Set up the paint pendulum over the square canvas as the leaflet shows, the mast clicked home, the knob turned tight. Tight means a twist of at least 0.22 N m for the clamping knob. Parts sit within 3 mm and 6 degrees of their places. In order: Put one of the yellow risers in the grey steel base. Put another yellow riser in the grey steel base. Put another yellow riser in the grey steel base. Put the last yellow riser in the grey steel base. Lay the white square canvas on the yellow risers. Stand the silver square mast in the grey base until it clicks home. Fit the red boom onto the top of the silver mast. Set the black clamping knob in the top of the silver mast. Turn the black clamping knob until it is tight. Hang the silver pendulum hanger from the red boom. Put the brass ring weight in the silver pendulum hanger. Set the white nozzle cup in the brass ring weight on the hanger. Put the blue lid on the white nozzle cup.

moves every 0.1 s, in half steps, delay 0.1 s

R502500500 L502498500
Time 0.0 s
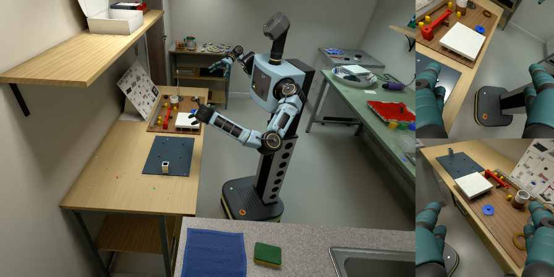C537 R526656646440548436424490564112t519434631i519566631m481566631r481434631e608680649 L503661516497555583591466526112t519566631i519434631m481434631r481566631e575657457

L502500498498498500500
L505502486494494499500
L507506465488484495500
L511508437477472490500e541468460
R504498500 L518512408467456487500e562450445
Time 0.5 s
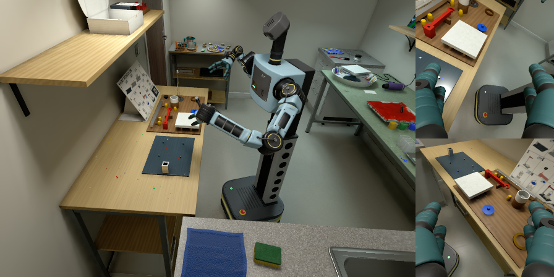C537 R526656646440548436424490564112t519434631i519566631m481566631r481434631e608680649 L503662513494559581589466531112t519566631i519434631m481434631r481566631e578655455

L528512381460444483500e583434435
L541510360454432482500e607420433
L556506347454422482500e623408440
L569500342452416482500e633400453
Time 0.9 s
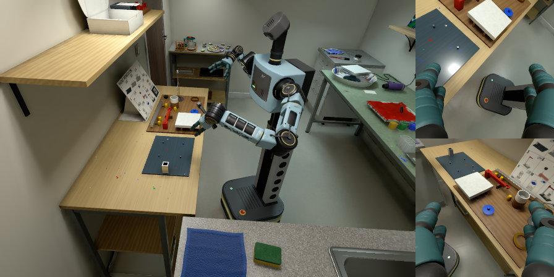C537 R526656646440548436424490564112t519434631i519566631m481566631r481434631e608680649 L507664493478576561570469564112t519566631i519434631m481434631r481566631e594643444

L583494343457412486500e644398470
L592488352459412489500e648398490
L601486365465416493500e645400506
L601484385469422495500e634412521
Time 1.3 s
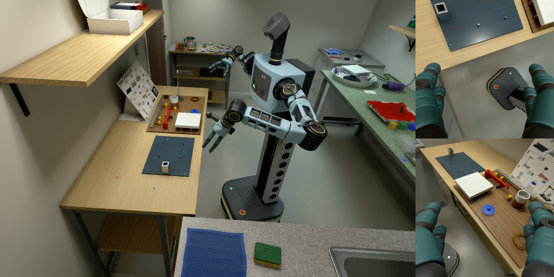C537 R526656646440548436424490564112t519434631i519566631m481566631r481434631e608679649 L520664468462589526529484594112t519566631i519434631m481434631r481566631e618627441

L597484406476430498500
L584484427482440499500
L568488446486454501500
L547492466490468501500
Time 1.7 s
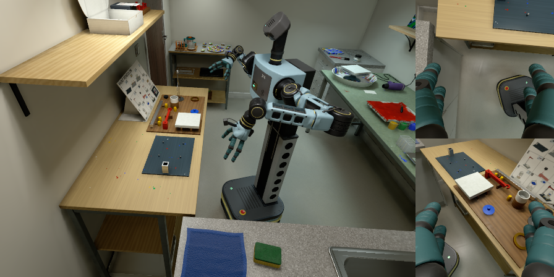C537 R526656646440548436424490564112t519434631i519566631m481566631r481434631e608679649 L535662452458591499490497599112t519566631i519434631m481434631r481566631e635616447

L527496482
hold
hold
hold
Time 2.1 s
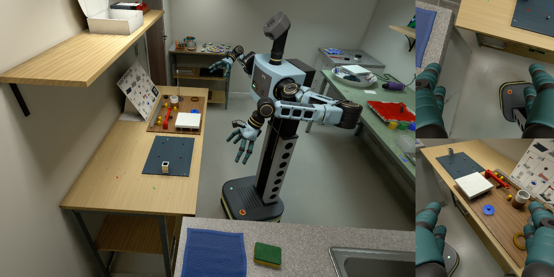C537 R526656646440548436424490564112t519434631i519566631m481566631r481434631e608679649 L540661448458591491480500598112t519566631i519434631m481434631r481566631e639613449

hold
R500496502t500502500i500498500m500498500r500502500
R500492502t500512500i500488500m500488500r500512500
hold
Rt500511500i500489500m500489500r500511500
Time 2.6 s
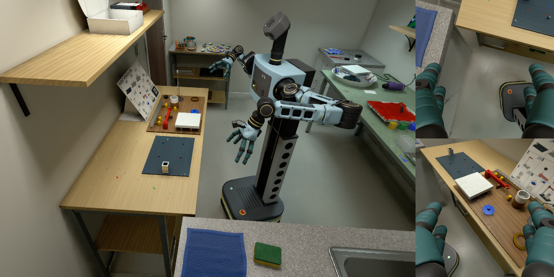C537 R526655646440548436424490564103t519441632i519560632m481560632r481440632e607679650 L540661448459591491480500598112t519566631i519434631m481434631r481566631e638613449

Rt500511499i500490499m500490499r500510499
Rt500511500i500489500m500489500r500511500
Rt500511500i500489500m500489500r500511500
Rt500512500i500488500m500488500r500512500
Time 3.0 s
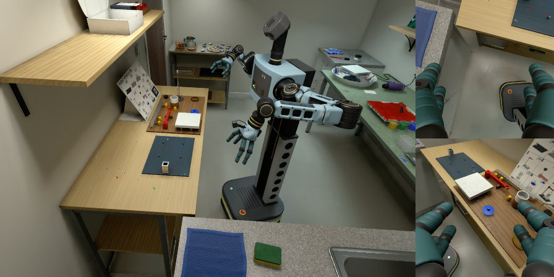C537 R526655646440548436424490564077t519454631i519547631m481547631r481453631e607679650 L540661448459591491480500598112t519566631i519434631m481434631r481566631e638613449

Rt500512500i500489500m500489500r500511500
Rt500512500i500489500m500489500r500511500 B503504504
Rt500512500i500488500m500488500r500512500 B509512513
Rt500511500i500488500m500488500r500512500 B516523524
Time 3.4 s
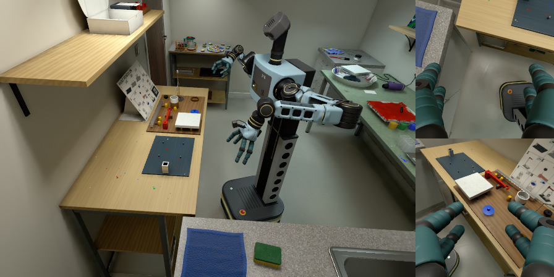C537 R525655645440547436424490564051t519468631i519535631m481535631r481465631e605679648 L540660448459591491479500598112t519566631i519434631m481434631r481566631e639613447

Rt500505500i500489500m500489500r500511500 B523532534
Rt500504500i500494500m500494500r500506500 B529540542
Rt500503499i500496499m500496499r500504499 B533547548
Rt500509498i500489497m500489497r500511497 B535552553
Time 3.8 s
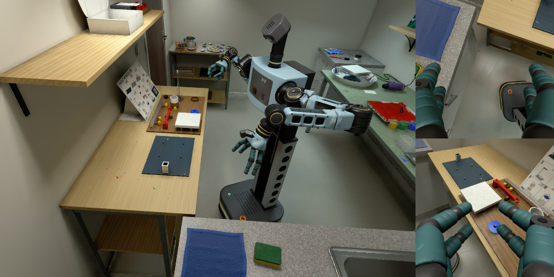C537 R513655619447548430417490556032t519476631i519524632m481524632r481476632e591679628 L548661424460591487469500595112t519566631i519434631m481434631r481566631e648613433

Rt500501500i500498500m500498500r500502500 B537555556
B537556558
Rt500496501 L504500500 B537555557
B535552554
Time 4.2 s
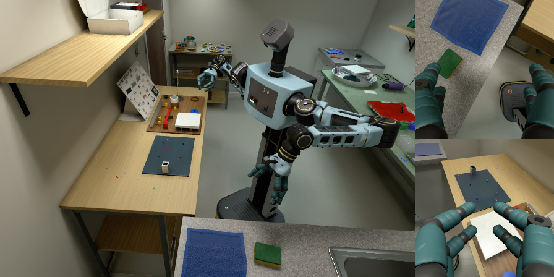C537 R498655576460548422409490541026t519479631i519521631m481521631r481479631e574679598 L565661389463591480454500589112t519566631i519434631m481434631r481566631e663613414

B532547549
Ri500501500m500501500r500499500 B528541542
B523533534
B517523525
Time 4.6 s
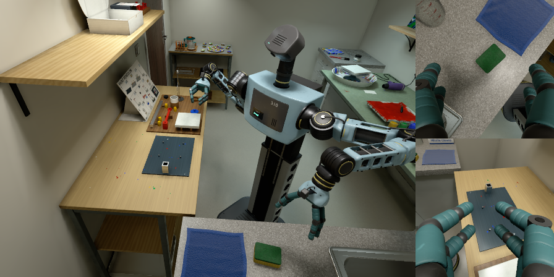C537 R492655538470548417405490528028t519478631i519522631m481522631r481478631e565679573 L584661362465591476442500582112t519566631i519434631m481434631r481566631e676613402

B510513515
hold
hold
hold
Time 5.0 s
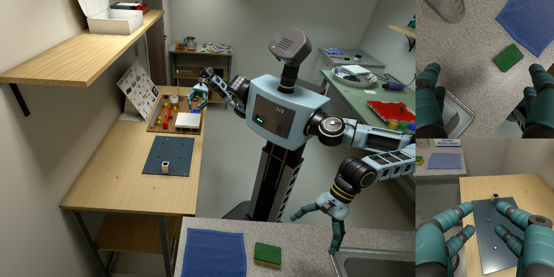C537 R491655528474548416404490525029t519478631i519522631m481522631r481478631e563679568 L590661356466591474439500580112t519566631i519434631m481434631r481566631e679613400

hold
hold
hold
hold
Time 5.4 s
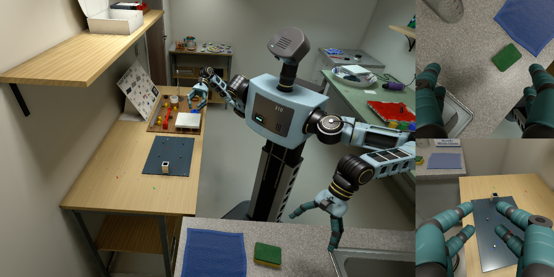C537 R492655529473548416404490525029t519478631i519522631m481522631r481478631e563679568 L590661357466591474439500580112t519566631i519434631m481434631r481566631e679613400

hold
hold
R495504506500504498500
R487508511502510496500
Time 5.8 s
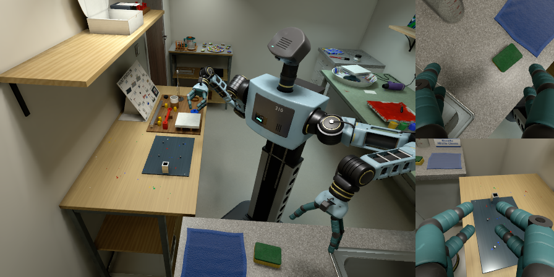C537 R491655529473548416404490525029t519478631i519522631m481522631r481478631e563679568 L590661357467591474439500580112t519566631i519434631m481434631r481566631e679613400

R474518520503518494500
R460526531505528490500
R447536540505536488500
R440540547507542485500
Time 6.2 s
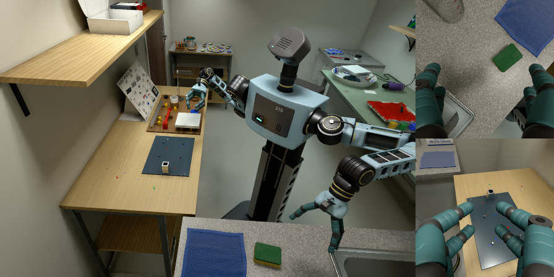C537 R487658532467550420406494535029t519478631i519522631m481522631r481478631e563679568 L590661357466591474439500580112t519566631i519434631m481434631r481566631e679613400

R436544549507546483500
R434544550509548483500
R432544550507548483500
R432544552509548483500
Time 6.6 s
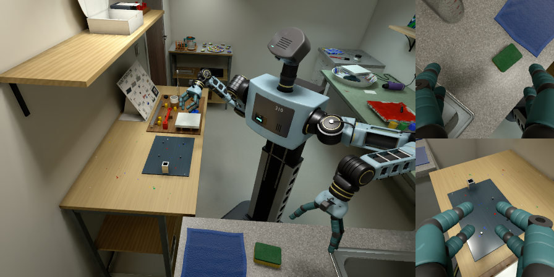C537 R476665540454557432417500556029t519478631i519523631m481523631r481478631e563678569 L590661357466591474439500580112t519566631i519434631m481434631r481566631e679613400

R432544552507548483500
R432544552509548483500
R432544550509548485500
R432544550509548485500
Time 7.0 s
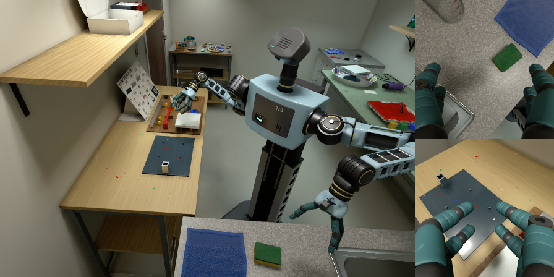C537 R465673548444564448435505576029t519478631i519523631m481523631r481478631e560677572 L590661357466591474439500580112t519566631i519434631m481434631r481566631e679613400

R432544550509548483500
R432542550509548483500
R432542550507548483500
R432542550507548483500
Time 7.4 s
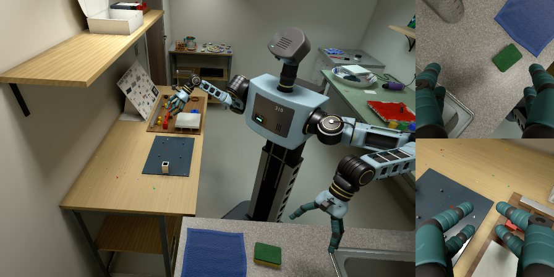C537 R454680557439572466457506590029t519478631i519523631m481523631r481478631e554676575 L590661357466591474439500580112t519566631i519434631m481434631r481566631e679613400

R430544550509548485500
R430544550509548485500
R430544550509548483500e432494506
R432542548509546483500
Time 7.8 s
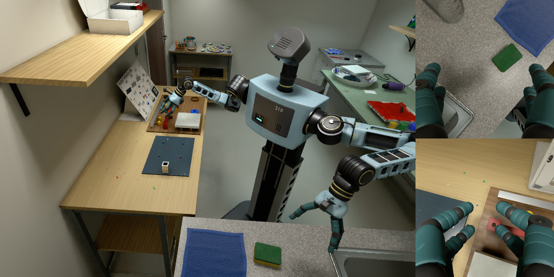C537 R442687565440578485482505598029t519478631i519523631m481523631r481478631e544675577 L590661357466591474439500580112t519566631i519434631m481434631r481566631e679613400

R436540545509544485500
R441536541507540487500
R453528534505532490500
R468518525503524492500
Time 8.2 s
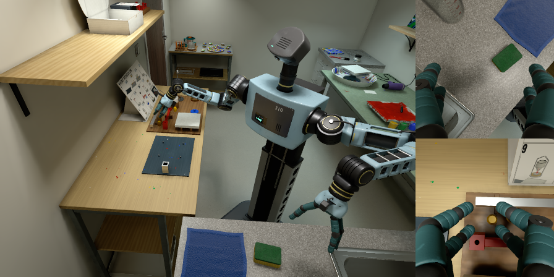C537 R432694572445584501505502600029t519478631i519523631m481523631r481478631e533673577 L590661357467591474439500580112t519566631i519434631m481434631r481566631e679613400

R483508513504514496500
hold
R498500502
hold
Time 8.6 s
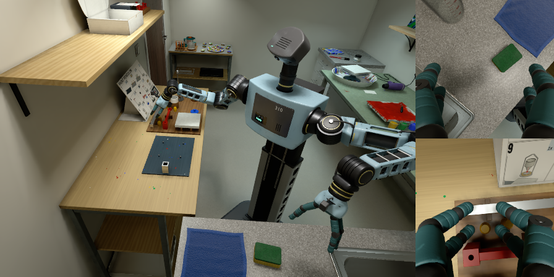C537 R429696575448585507514500599029t519478631i519523631m481523631r481478631e530672577 L590661357467591474439500580112t519566631i519434631m481434631r481566631e679613400

hold
hold
R502512500
R504528500
R506550500
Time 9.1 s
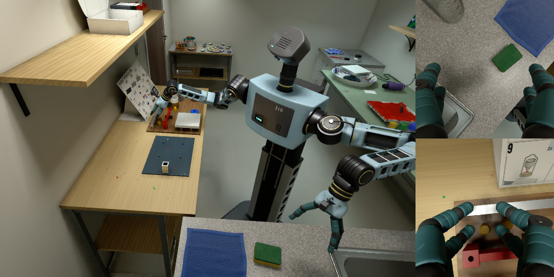C537 R429698575448585507514500599029t519478631i519523631m481523631r481478631e531672577 L590661357467591474439500580112t519566631i519434631m481434631r481566631e679613400

R508564499
R506564500
R504552500e511516487
R502532500
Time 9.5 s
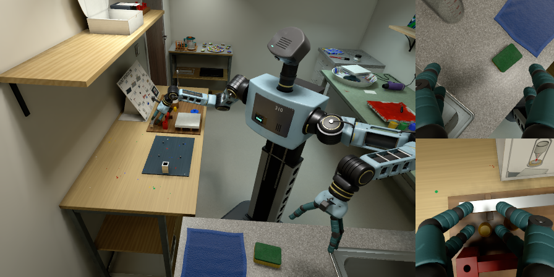C537 R430707574448585507514500599029t519478631i519523631m481523631r481478631e533674575 L590661357467591474439500580112t519566631i519434631m481434631r481566631e679613400

hold
hold
Rt500505500i500494500m500494500r500506500
R502500502
